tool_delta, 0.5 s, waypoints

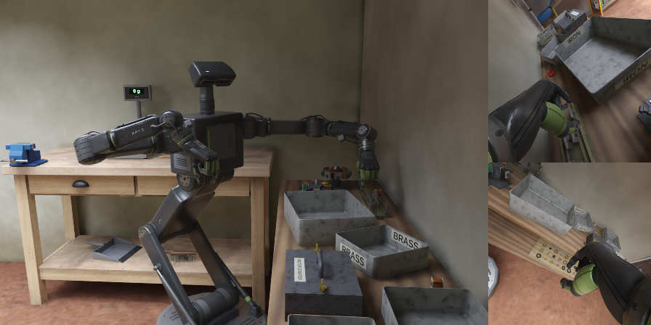R -128 347 1347, -1 100 1, 98 1 -21, 13, tips 15 27 124, 15 67 126, 7 43 74, -10 40 66, -21 39 60. L 452 453 1631, -9 100 1, 10 0 100, 25, tips 15 -19 124, 15 -75 125, 6 -43 74, -10 -40 66, -22 -39 59. Base. Camera 562, 0 21 98, 100 2 0

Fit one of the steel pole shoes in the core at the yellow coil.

R501499500500500499501t501500500i501500500m500500500r500500500l499500500 L467475529500489500500t500500500i500500500m500500500r500500500l500500499 B500500500
